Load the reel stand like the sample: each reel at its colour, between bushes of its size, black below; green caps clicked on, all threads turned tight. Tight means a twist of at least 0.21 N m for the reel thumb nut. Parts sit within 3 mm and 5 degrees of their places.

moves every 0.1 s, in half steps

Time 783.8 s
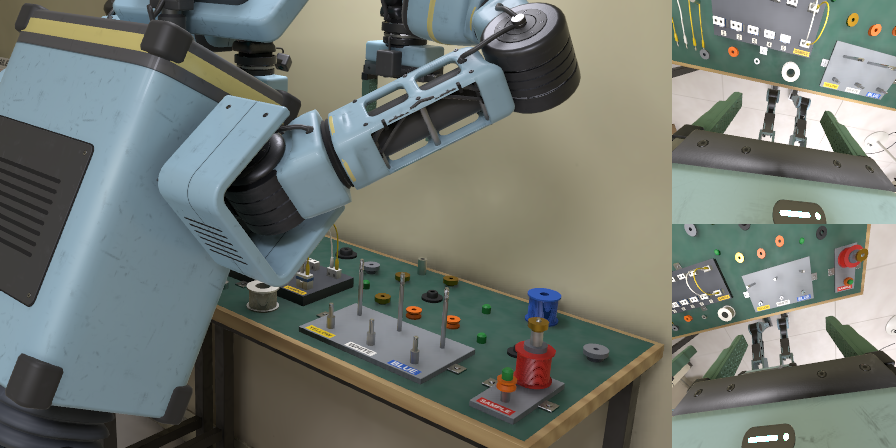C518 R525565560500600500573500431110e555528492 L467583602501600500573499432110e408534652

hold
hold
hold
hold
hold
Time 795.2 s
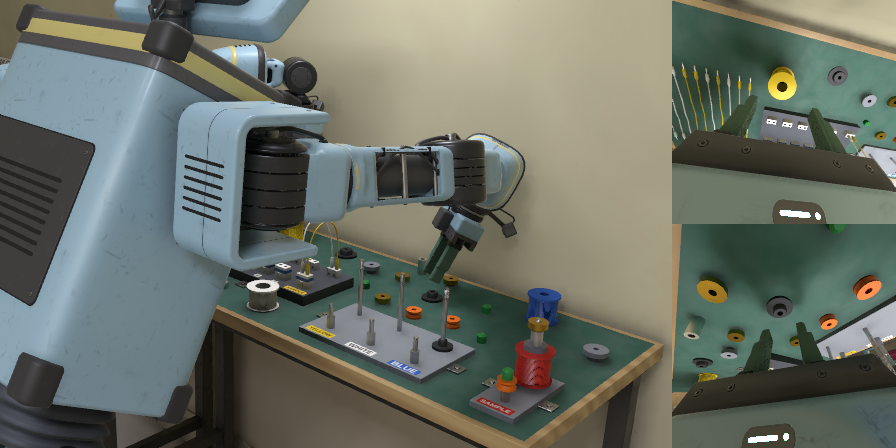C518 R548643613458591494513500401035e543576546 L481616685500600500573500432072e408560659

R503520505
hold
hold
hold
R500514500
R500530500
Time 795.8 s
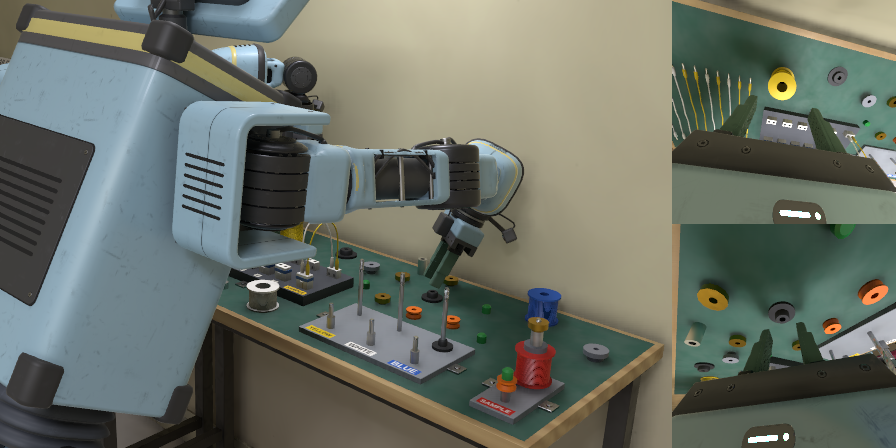C518 R548646613458590494513500401035e541579548 L481616685500600500573500432072e408560659

R500534500
R500524500
R500514498
hold
hold
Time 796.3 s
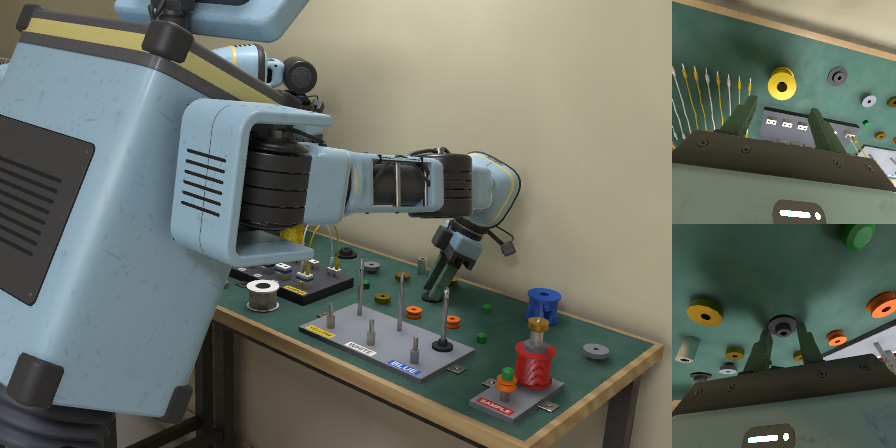C518 R548651613458590494513500401035e539582549 L481616684500600500573500432072e408560659

R500500500500500500465
hold
hold
hold
hold
hold
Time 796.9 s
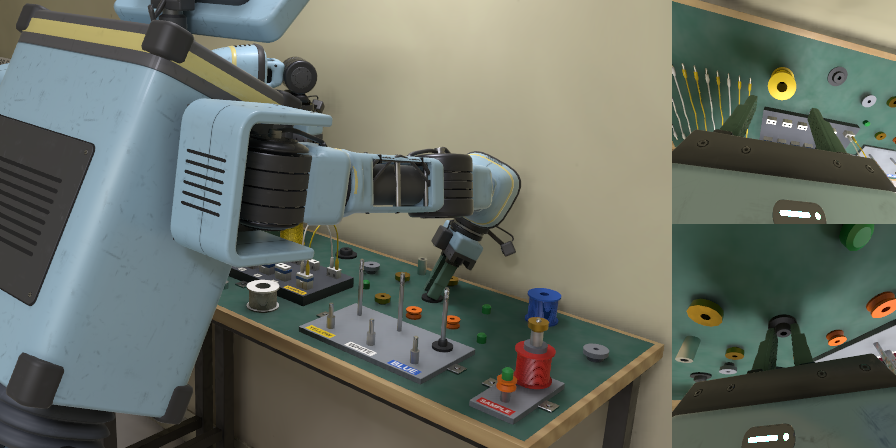C518 R548651613458590494513500401020e539582549 L481616685500600500573500432072e408560659

R498486500500496500500
R495470497500490500500
R486454487500478498500
R474446475500468500500
R464442466500464500500e532450474
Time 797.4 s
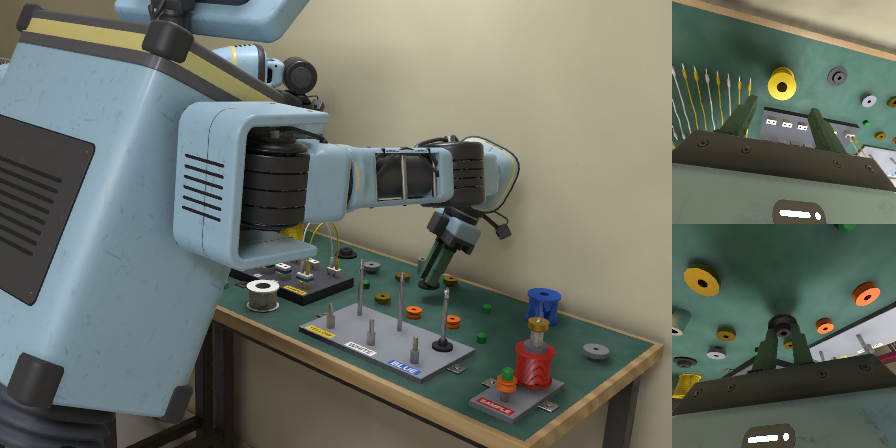C518 R545643611460591488527500404020e544576546 L481616685500600500573500432072e408560659

R458444463500462500500
R453448458500462502500
R449448457500462502500
R450450455500462502500
R449454457500462500500
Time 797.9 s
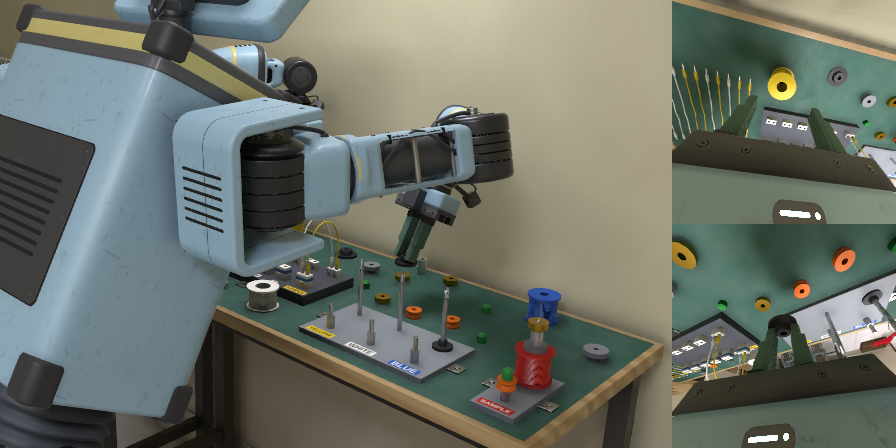C518 R533629600466591476559500419020e550564538 L481616685500600500573500432072e408560659

R449458457498462500500
R451460460498464500500e502464490
R460470466500468502500
R469480471500472502500
R481494482498480500500
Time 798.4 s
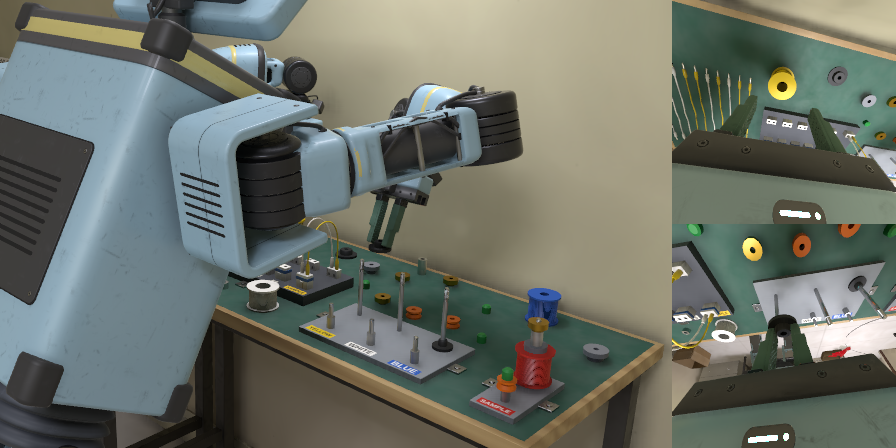C518 R521620590475591466581500442020e551557535 L481616684500600500573500432072e408560659

R489500492500490500500
R495502497500494500500
R500500500500498500500
hold
hold
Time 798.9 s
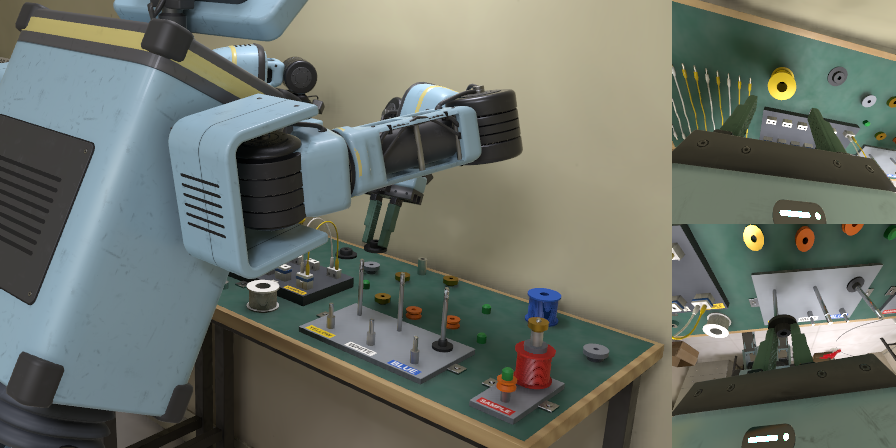C518 R520620589477591464584500446020e551557535 L481616684500600500573500432072e408560659

R487504493
R474508487
R471508484
R478506487
R489506494
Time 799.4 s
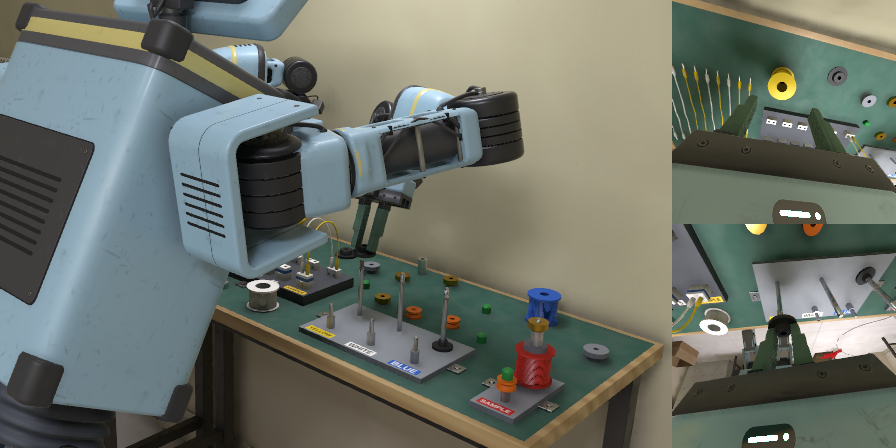C518 R515621586478591464584500446020e552557534 L481616684500600500573500432072e408560659

R496508497
R500510500
R500512500
R500512500
R500510500
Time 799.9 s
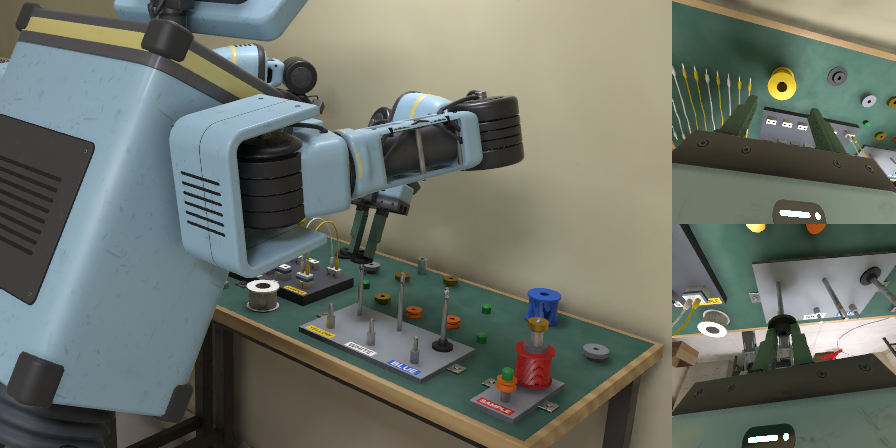C518 R514624586477591464584500446020e552559534 L481616685500600500573500432072e408560659

R500506500
hold
hold
R500508500
R500516500
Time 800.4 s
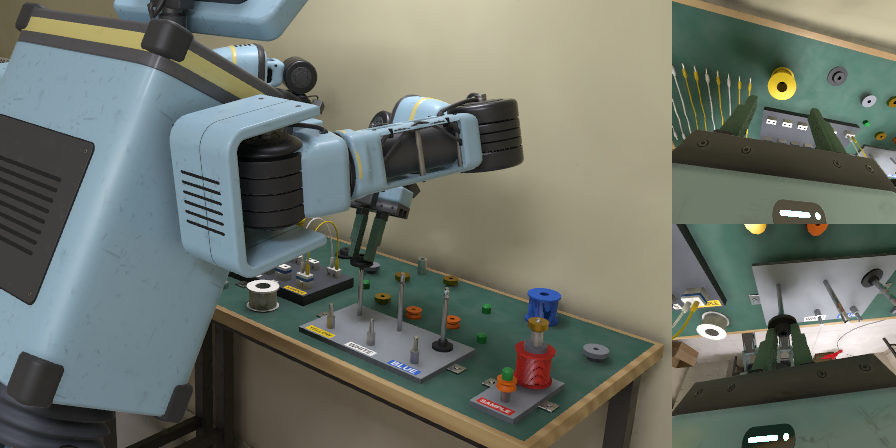C518 R514625586477591464584500446020e552560535 L481616684500600500573500432072e408560659

R502522500
R502520500
R500512500
hold
hold
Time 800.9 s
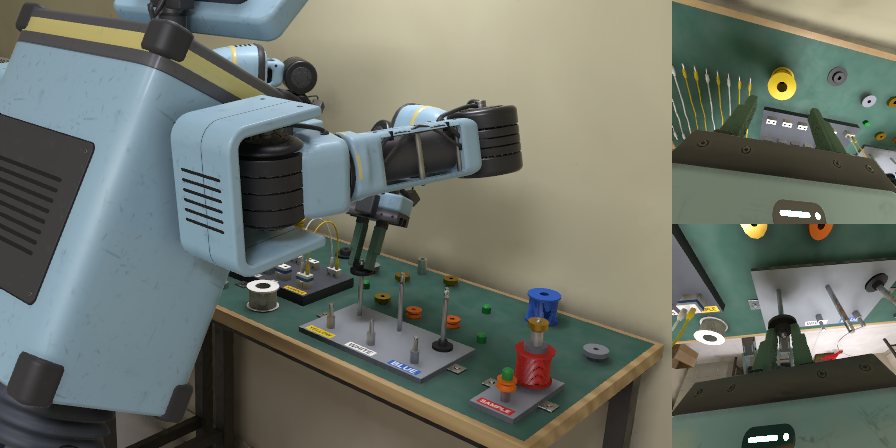C518 R514629586477591464584500446020e552562535 L481616685500600500573500432072e408560659

R500518500e500506502
R500540500e496512507
R500562500
R500570502
R500564500
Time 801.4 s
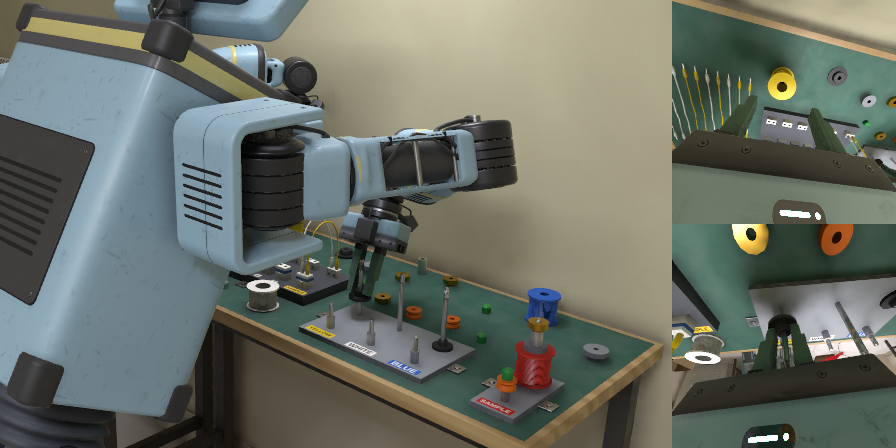C518 R514643586477591464584500446020e551567537 L481616685500600500573500432072e408560659

R500546500
R500534500
R500524500
hold
R500502500
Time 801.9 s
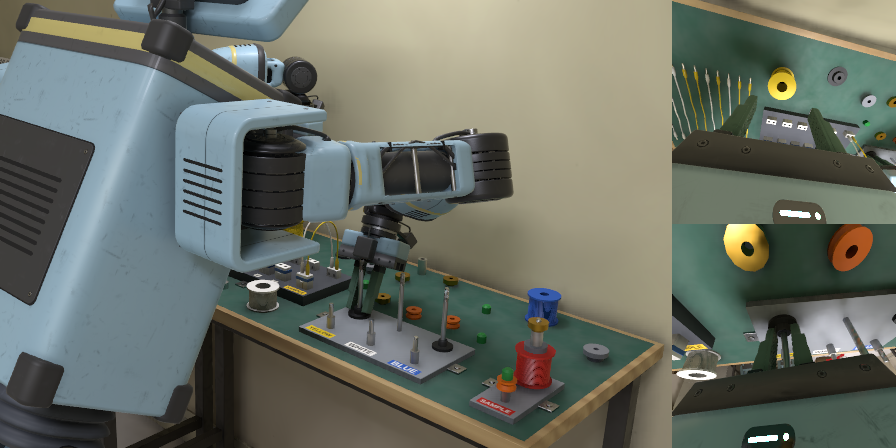C518 R514649586477591464584500446020e550572538 L481616684500600500573500432072e408560659

hold
hold
R500502500500500500512
hold
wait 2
R500492498 L500510500
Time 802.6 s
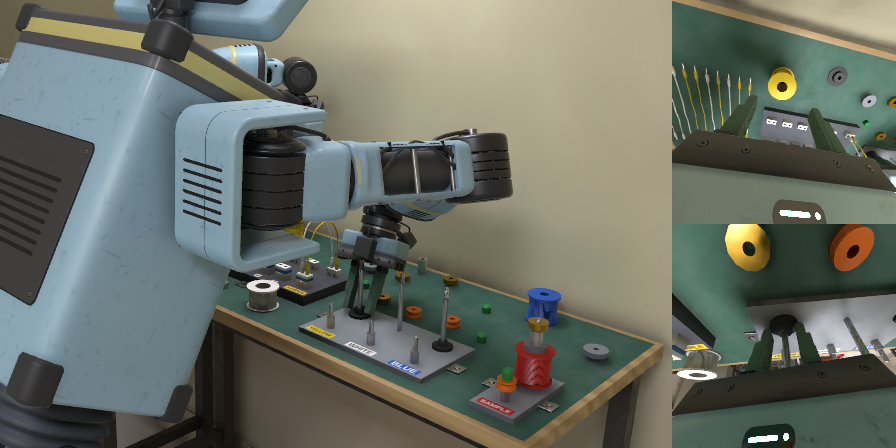C518 R514649586477591464584500446032e550572538 L481616685500600500573500432072e408560659

R500476498 L500530502
R500450502504498499500 L498552502
R502422502509496496500 L498570502e502530502
R506404501512496492510e512432480 L498568500e502526500
R508398500512494492500e509428477 L500548500e502518498
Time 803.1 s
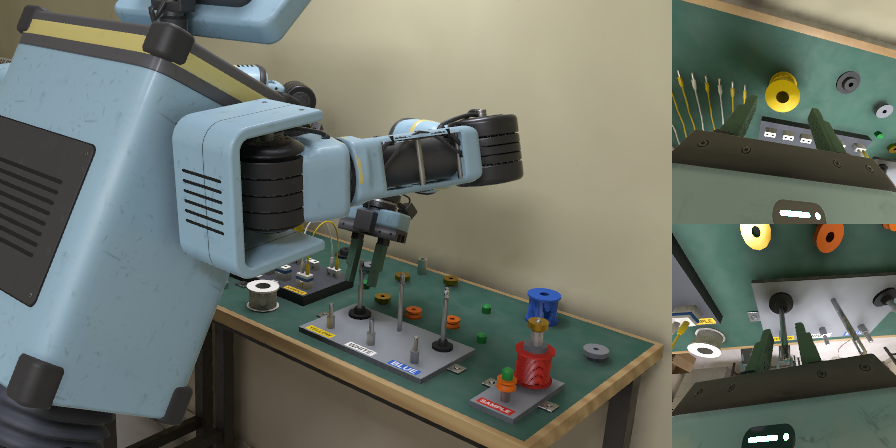C518 R514634586481593469585500448034e552563534 L480630685499600500573500432072e409566659

R530410492512494492500 L500524500
R562444478512494492500
R586470468514494493500
R597484464513494494500
R599492463511494494500e525492423
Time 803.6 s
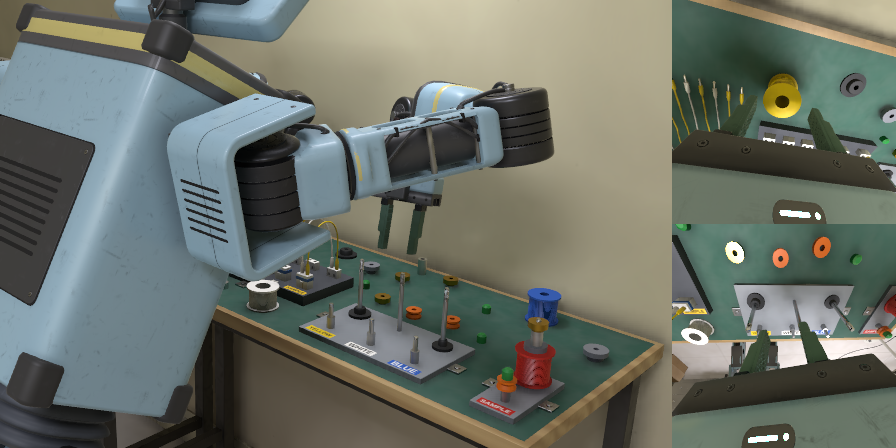C518 R531619580489597480588500453042e559554518 L480633685500600500573500432072e409567659

R599494463512494492500e521494425
R599494463514494493500e517498424
R599494465513494494500
R601492465511494494500
R601494463512494492500
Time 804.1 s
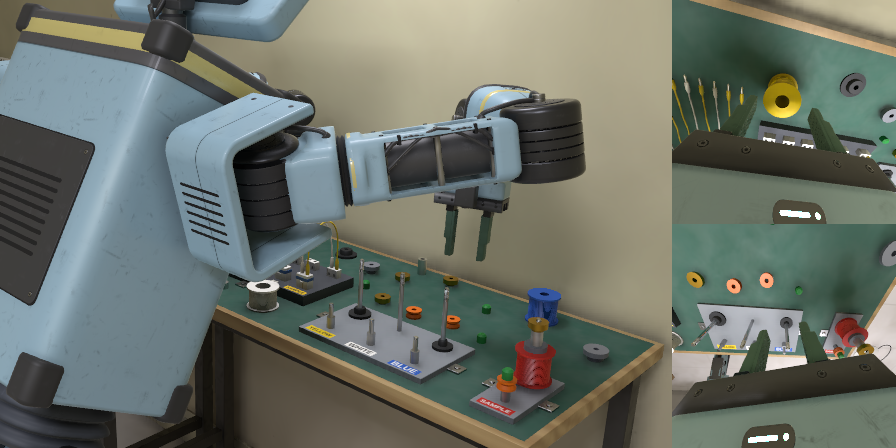C518 R558617570495599491591500458042e563554498 L480633685500600500573500432072e409567659

R591494465511494494500
R577494471511496496500
R559496479509498496500e500502469
R540498485505498497500e500498482
R522498492e500498492
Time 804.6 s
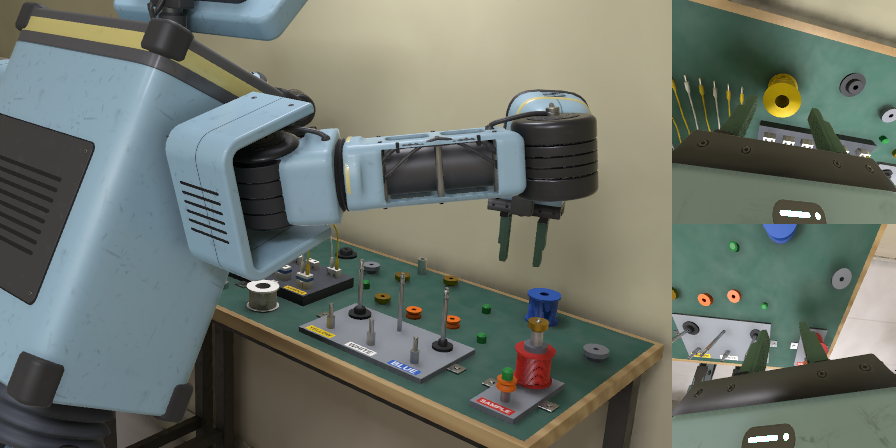C518 R576616562499600500592500461042e563555487 L480633685500600500573500432072e409567659

Re500500498 L500502500
hold
hold
hold
L498514502
L498528502
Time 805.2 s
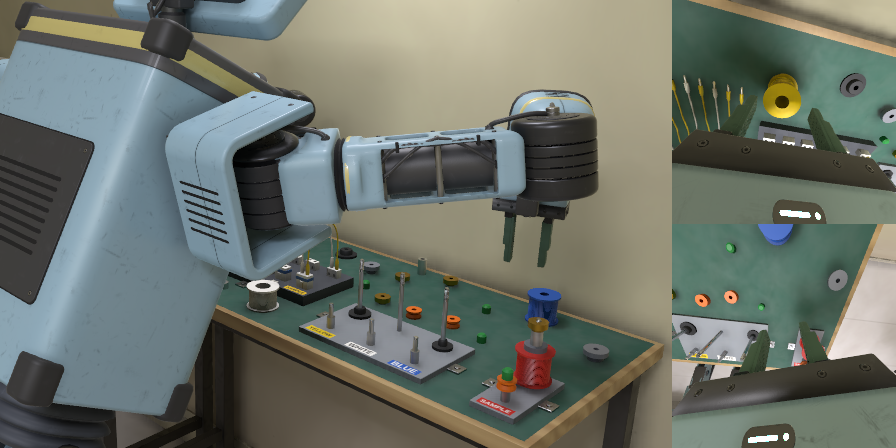C518 R577616562500600500592500461042e563555487 L480633685500600500573500432072e409567659

L496542501
L498544500
L500538500
L500524500
L500512502
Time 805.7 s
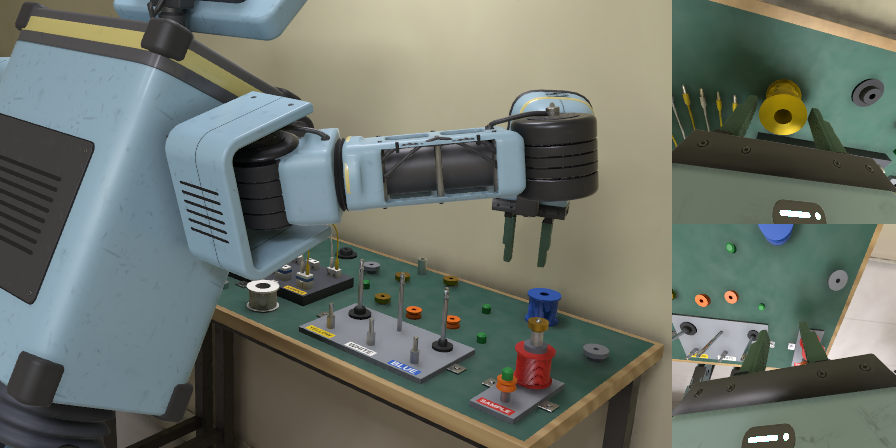C518 R577616562500600500592500461042e563555487 L480644685500600500573500432072e410572658

hold
hold
L500500500498500500460
L500500500498500500460
L500500500500500500460
